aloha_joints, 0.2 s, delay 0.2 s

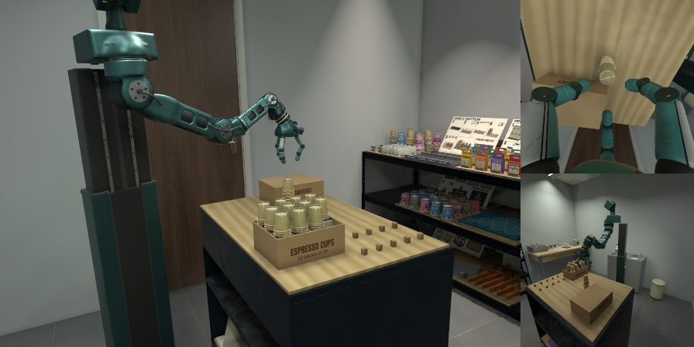R joints -90 58 58 -23 -84 -146, 120 615 257, 0 0 -100, -61 -79 0, 62, tips 0 -39 152, 34 20 153, -34 19 152. Torso joints 738. Base. Camera 1177 -470 534, -73 65 -22, 67 74 -5
[-1.575, 1.020, 1.013, -0.406, -1.461, -2.553, 0.42, 0.000, -0.039, 0.152, 0.034, 0.020, 0.153, -0.034, 0.019, 0.152, 0.738, 0.000, 0.000, 0.000]

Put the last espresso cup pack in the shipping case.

[-1.574, 1.025, 1.022, -0.405, -1.473, -2.559, 0.42, 0.000, -0.040, 0.152, 0.034, 0.020, 0.152, -0.034, 0.019, 0.152, 0.694, 0.000, 0.000, 0.000]
